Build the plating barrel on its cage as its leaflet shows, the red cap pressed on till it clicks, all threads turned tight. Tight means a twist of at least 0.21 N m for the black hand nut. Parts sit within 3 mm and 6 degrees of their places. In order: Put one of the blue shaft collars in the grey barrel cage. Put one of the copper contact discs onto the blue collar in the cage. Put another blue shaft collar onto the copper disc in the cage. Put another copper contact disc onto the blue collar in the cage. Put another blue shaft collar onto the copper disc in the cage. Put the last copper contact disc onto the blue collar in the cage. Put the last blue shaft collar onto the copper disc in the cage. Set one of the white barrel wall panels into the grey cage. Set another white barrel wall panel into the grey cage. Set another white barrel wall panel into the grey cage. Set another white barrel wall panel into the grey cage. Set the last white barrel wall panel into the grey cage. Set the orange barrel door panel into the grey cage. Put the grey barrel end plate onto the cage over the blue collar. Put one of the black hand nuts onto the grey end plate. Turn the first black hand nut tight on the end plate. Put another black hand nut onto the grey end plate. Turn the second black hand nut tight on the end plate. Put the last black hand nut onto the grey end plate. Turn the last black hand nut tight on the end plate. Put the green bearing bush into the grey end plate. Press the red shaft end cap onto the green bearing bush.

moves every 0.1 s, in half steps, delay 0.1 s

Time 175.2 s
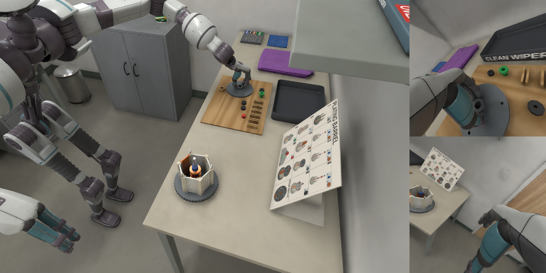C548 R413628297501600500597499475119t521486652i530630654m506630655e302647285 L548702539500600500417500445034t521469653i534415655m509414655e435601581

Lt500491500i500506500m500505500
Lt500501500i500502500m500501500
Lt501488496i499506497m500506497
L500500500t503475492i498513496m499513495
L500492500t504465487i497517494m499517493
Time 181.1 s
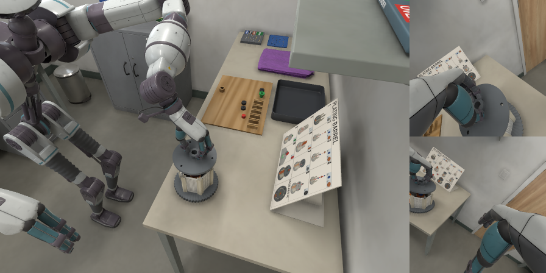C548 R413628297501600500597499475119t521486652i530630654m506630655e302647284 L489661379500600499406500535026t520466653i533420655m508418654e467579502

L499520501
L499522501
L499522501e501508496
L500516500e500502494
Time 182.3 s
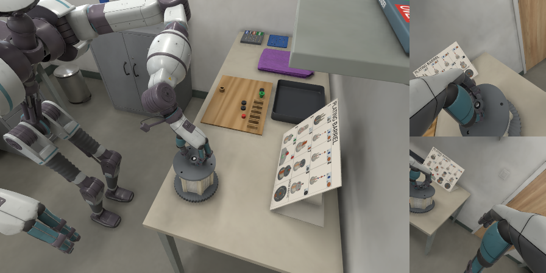C548 R413628297501600500597499475119t521486652i530630654m506630655e302647285 L489670379500600499406500535026t520466653i533420655m508418654e468583501

L500506500
L500514500
L500518500
L500518500t503475492i499513496m500513495
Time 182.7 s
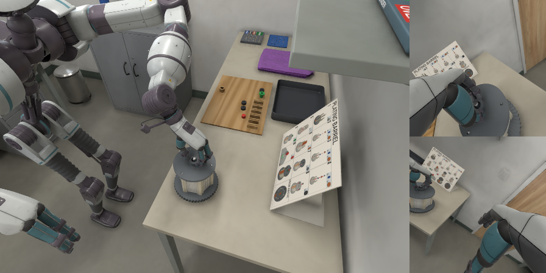C548 R413628297501600500597499475119t521486652i530630654m506630655e302647285 L489672379500600499406500535026t520466653i533420655m508418654e468585501

L499512501t501491498i500504499m500505499
Lt500501500i500499500m500499500
hold
Li499499500
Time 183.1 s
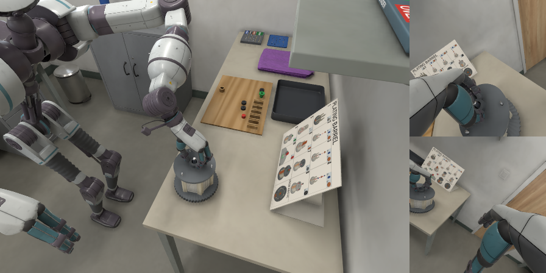C548 R413628297501600500597499475119t521486652i530630654m506630655e302647285 L489674379500600499406500535030t521468653i534418655m508416655e469586500

Lt500501500m500500499
Lt500503500i499498500m500498500
Lt500506500i500493500m500494500
Li500492499m500493500
Lt501502500i500495499m500497500
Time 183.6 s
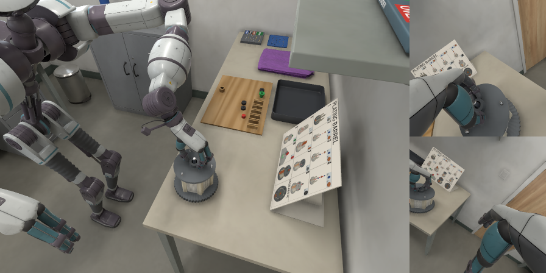C548 R413628297501600500597499475119t521486652i530630654m506630655e302647285 L489674379500600499406500535041t520473653i533412655m508410655e469586501

L500496500i500499500m500501500
L501476501i500501500e497478500
L506454509t500498500
L522456540501498501500t500497500i500504500m501504500
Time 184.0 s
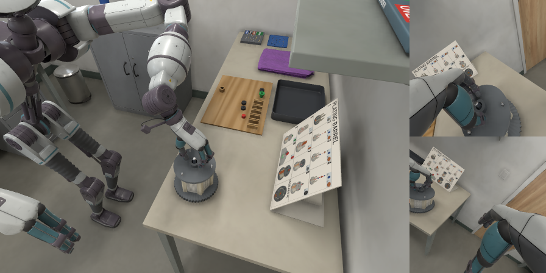C548 R413628297501600500597499475119t521486652i530630654m506630655e302647284 L489669380500600499406500535040t521472653i533411654m508411655e468583502

L544470575t500496500i500502500m501502499e491486576
L556498602t501486497i500507499m500507498e488500596
L563514612500498500500t500499500i500501500m500501500e484508606
L565522613t501494499i500504499m500504499e480510602
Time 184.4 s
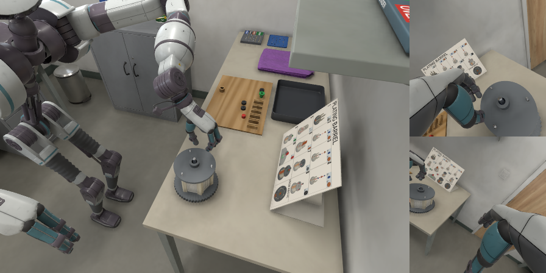C548 R413628297501600500597499475119t521486652i530630654m506630655e302647284 L500667400500600500406500533026t522463652i533417654m509417653e466582521

L562520611500498500500t499506502i500498501m500498501e477512593
L562524611500496500500e474518593
L562522611e471518588
L565518611500498500500e469512582
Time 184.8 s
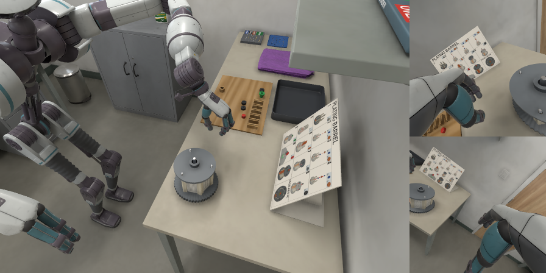C548 R413628297501600500597499475119t521486652i530630654m506630655e302647284 L514671424500600499405500532033t521468653i533415655m509415654e460585541

L563520612t500501500e469514573
L562524613500498500500e469518568
L563520612500496500500e469516562
L563520612e470516555
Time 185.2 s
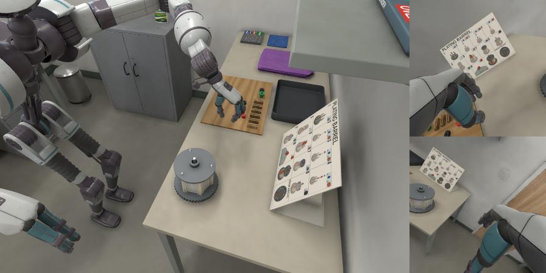C548 R413628297501600500597499475119t521486652i530630654m506630655e302647284 L527676448499600499405500530033t521469653i533415655m509415654e453588556

L563522612501498499500e469514554
L565518611e473512544
L562520611500498500500e474514539
L563522612500496500500e477516534
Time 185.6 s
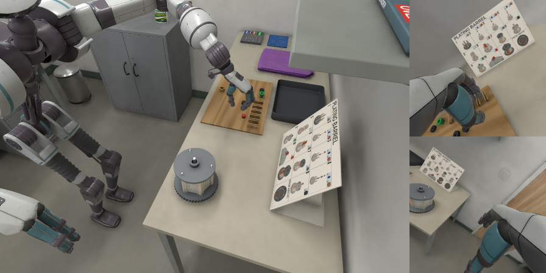C548 R413628297501600500597499475119t521486652i530630654m506630655e302647284 L541680472499600500404499529034t521469653i533415655m509415654e447591566

L563522612e481514527
L563522612e482512524
L563520612501498499500
L563520612
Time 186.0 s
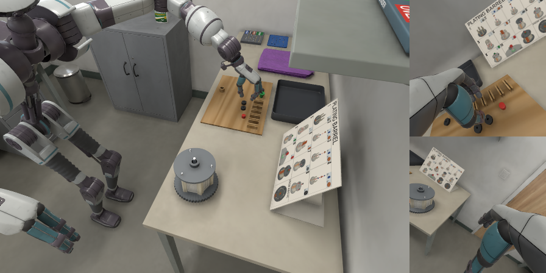C548 R413628297501600500597499475119t521486652i530630654m506630655e302647285 L555685497499600500404499528034t521469653i533415655m509415654e443595571

L563522612501496499500e496520507
L563522612e503522500
L562520611e504526496
L562518608500498497500e507528490
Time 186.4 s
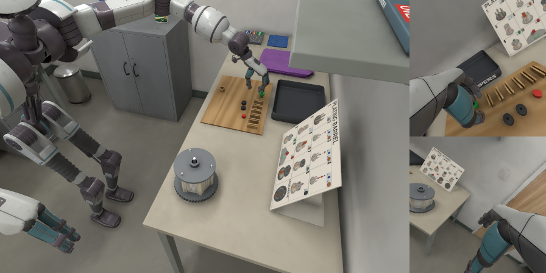C548 R413628297501600500597499475119t521486652i530630654m506630655e302647284 L568689521499600500404499526034t521469653i533415655m509415654e444600571

L556522599501496499500
L538530569
L521532538
L508522514
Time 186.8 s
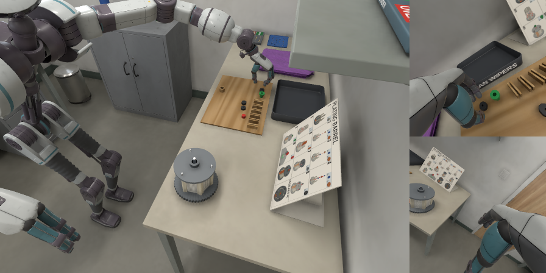C548 R413628297501600500597499475119t521486652i530630654m506630655e302647284 L577695537499600500403499525034t521469653i533415655m509415654e446607567

hold
hold
hold
hold
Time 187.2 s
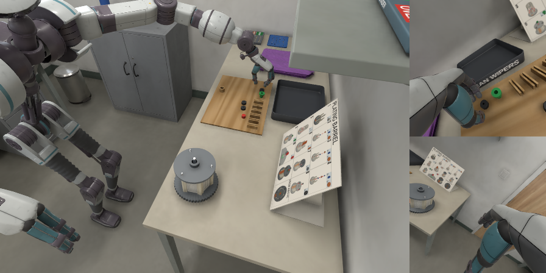C548 R413628297501600500597499475119t521486652i530630654m506630655e302647284 L577696537500600501403500525034t521469653i533415655m509415654e446608567

hold
hold
L510520493
L517538486
L514544486
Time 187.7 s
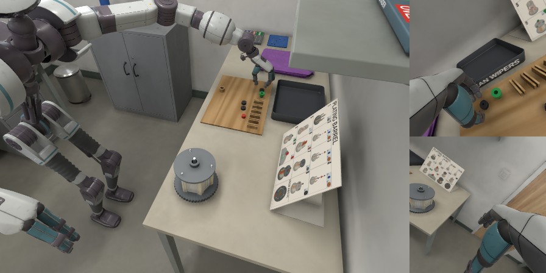C548 R413628297501600500597499475119t521486652i530630654m506630655e302647284 L579700536500600500403500525034t521469653i533415655m509415654e448611564

L510538493t500497500i500503500m500501500
L504524499499500499500t500494500i500506500m500505500
L500510500t500491500i500509500m500508500
Li500506500m500511500
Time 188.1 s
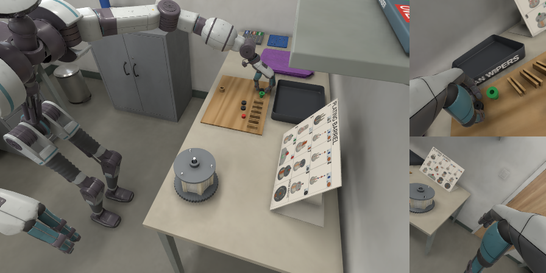C548 R413628297501600500597499475119t521486652i530630654m506630655e302647284 L580705535500600500403500525024t521464654i533420655m509419654e450614562

L500504500t500495500i500507500m500505500
Lt501494498i500504499m500502499
L500502500t502480494i499509497m499507496
L500494500t504468487i498514494m499513493
